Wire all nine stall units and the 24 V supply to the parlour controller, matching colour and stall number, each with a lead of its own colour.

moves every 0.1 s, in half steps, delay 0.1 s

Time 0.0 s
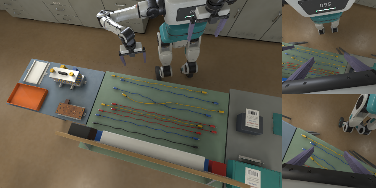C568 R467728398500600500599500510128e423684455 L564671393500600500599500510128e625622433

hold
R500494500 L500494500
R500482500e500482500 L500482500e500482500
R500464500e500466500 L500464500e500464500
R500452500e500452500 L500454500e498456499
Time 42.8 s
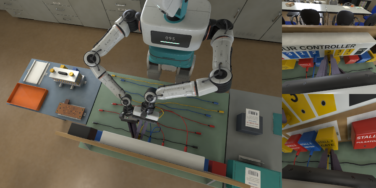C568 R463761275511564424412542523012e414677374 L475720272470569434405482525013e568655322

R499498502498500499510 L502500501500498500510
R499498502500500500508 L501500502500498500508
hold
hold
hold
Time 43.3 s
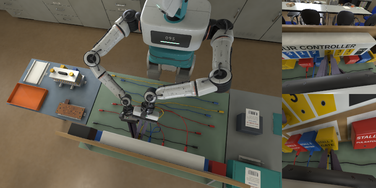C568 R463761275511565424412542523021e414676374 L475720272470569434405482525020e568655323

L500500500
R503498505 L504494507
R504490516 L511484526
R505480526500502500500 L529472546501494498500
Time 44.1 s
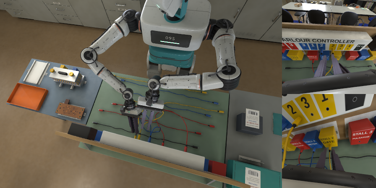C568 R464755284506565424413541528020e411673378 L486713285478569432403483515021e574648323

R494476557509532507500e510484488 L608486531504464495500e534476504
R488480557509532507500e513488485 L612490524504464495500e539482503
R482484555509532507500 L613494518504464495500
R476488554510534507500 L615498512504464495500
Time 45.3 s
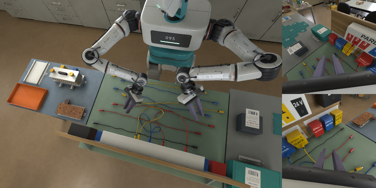C568 R447749321449575458454518587027e416671372 L563714296540573444423493436028e608641327

R457516542509532507500 L574574502502466494500
R458518538509530507500 L552588500503468497500
R460522537509530507500 L532598497503468497500
R463524535509530507500 L520602495501468496500
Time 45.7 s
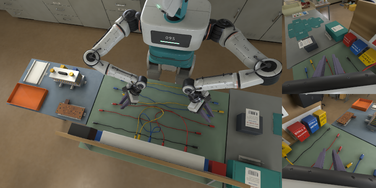C568 R439752329438574474473511596027e416674373 L577729296553573456440496420028e609649325

R464530531509530505500 L516602496501468496500e455560481
R465534528509528505500 L518598497503470497500e462562487
R471536521507526506500e512520493 L518590495502472499500e479572492
R480530513507522506500 L516574496501478498500
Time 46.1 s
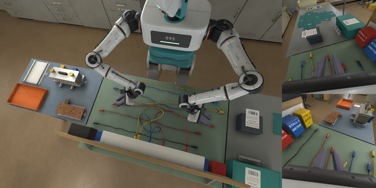C568 R429760336431572496498503600027e417680372 L582754295566571475464500407028e600668321

R490524507505516504500 L513552498500484500500
R495518505502508501500 L507530498500492500500
L502510499
R498500499500500500500 L500502500499500502500
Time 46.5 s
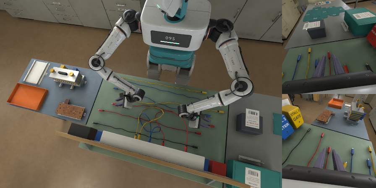C568 R427764338429571506508500600027e419682371 L584764295569570482475500403028e598674321

hold
hold
hold
R489510501500504500500 L514510496
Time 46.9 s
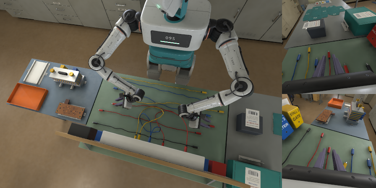C568 R427764338429571506508500600027e419682371 L584764295568571482475500403028e598674321

R477522502500510500500 L529520494500502500500
R476528504500510500500 L531528494
R480530503500508500500 L524530494
R489528503 L515528498
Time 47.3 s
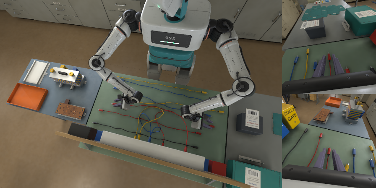C568 R423768338430570510514500599027e419684372 L589768294568571482474500403028e601675321

R496522501500502500500 L506522500500502500500
L501512498
hold
hold
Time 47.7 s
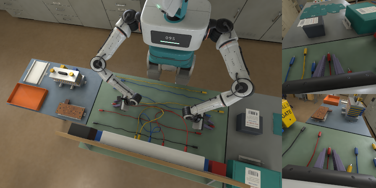C568 R422773339430570512516500599027e420687372 L591773293568571481473500404028e601678322

R501500498498500499472 L500502500500500500473
hold
hold
hold
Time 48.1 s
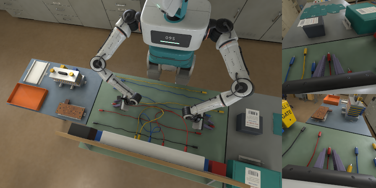C568 R422773338430571511516501599024e419687372 L591773293568571481473500404028e601678322

hold
hold
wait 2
R504484499 L492482506500502500500
R509466496502496501500 L485458510500506500500
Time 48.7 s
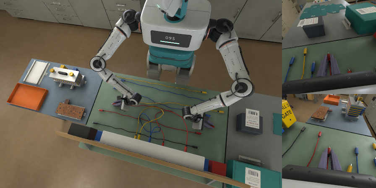C568 R422772338430571511516500599012e419686372 L591772293568571481473500404013e601677322

R514452496502486501500 L480440513500518500500
R516448494500478500500 L479432515502530501500e515450500
R517444492500474500500e493480502 L479430515500534500500e518444503
R515446490500470500500e486460504 L480430513501536498500e519448505
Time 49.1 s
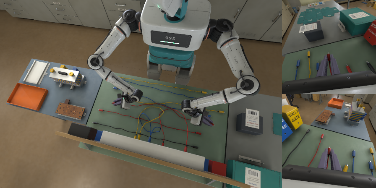C568 R425763337429571504506500600012e417681373 L587761296564571472460500408013e604669321

R514446487500468500500 L482430513501536498500e523450508
R515444484500470500500 L482426513500536500500
R514444481502468501500 L484422512501536498500
R515440477500466500500 L485418510501534498500
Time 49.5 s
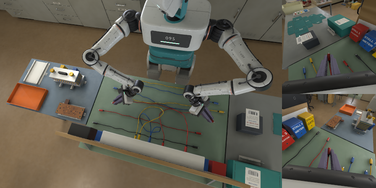C568 R428751334430571487482500598012e414672374 L582745299554571454435499424013e610658324

R515440475500464500500 L485416508500532500500
R515440471500464500500 L486414506500530500500
R513444462500464500500 L480414498501530498500
R513450454500464500500 L470420489501530498500e527450530
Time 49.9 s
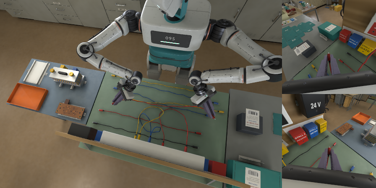C568 R431737329436571469456500590012e410663379 L579726301540571442418499443013e619646330

R508466444500464500500 L452436480500530500500
R503482438500462500500 L435454471500532500500
R500502435500462500500e485492523 L425472464500532500500
R495518436498462499500e488500521 L420484461499532502500
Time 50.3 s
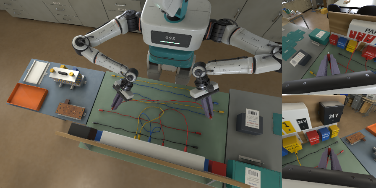C568 R433729315449571451430500571012e406657385 L566710296524571434406501467013e620637334

R494532440498462499500 L420492461499532502500
R493540444498462499500 L420498459499532502500
R493548450500464500500 L421504455499532502500
R496556455500464500500 L424510451499532502500
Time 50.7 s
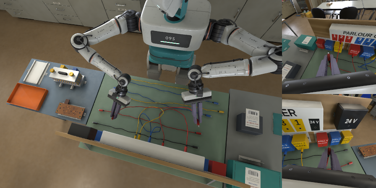C568 R432735303463570439414500552012e403659388 L551708288509571430401500487013e616637332

R497564458500466500500 L427518444499534502500
R498570462501472498500 L428528438500536500500e484520485
R501570467501484498500 L440538433500532500500e484522485
R501566473500494500500 L456540435499526502500e487528486
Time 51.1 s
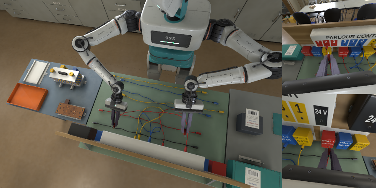C568 R431749293479571432404499529012e403665389 L534712276491571430401501513013e611641328

R501550482498498499500 L474534451499514502500
R501532490 L487526467
R501516498 L494514484
hold
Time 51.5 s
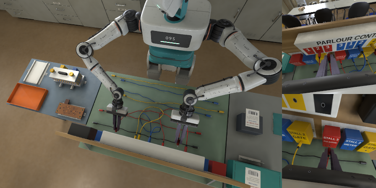C568 R432760289482570431403500526012e405671385 L527720264483571432403500525013e607645325

hold
hold
hold
hold
R498500491 L498502491
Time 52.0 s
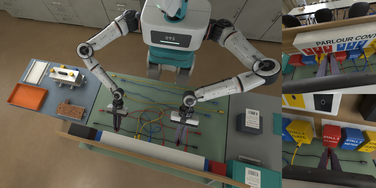C568 R432761289482570431403500526012e405672385 L527720264483571432403500525013e607646325

R496500484 L496502484
R495500482 L494500484
R495498482 L494498484498502501500
R495498482 L495498482
